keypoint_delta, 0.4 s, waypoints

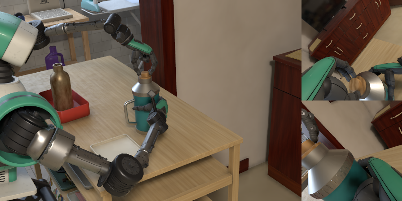R -58 719 1503, -61 21 76, 78 -1 63, 96, tips 15 -10 123, 22 106 124, 5 101 127, -12 101 122, -28 99 105. L -59 582 1504, -1 100 -1, -99 -1 -15, 28, tips 15 -26 124, 24 -69 125, 6 -69 124, -10 -43 55, -22 -41 51. Base. Camera 834, -3 42 90, 100 6 0

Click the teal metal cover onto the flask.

R500500500510501508491500492t497529502i499474505m500487501r500493501l500501500 L499482506463500492537500508t500521501i500481501m500480501r500503505l501502505 B500500500
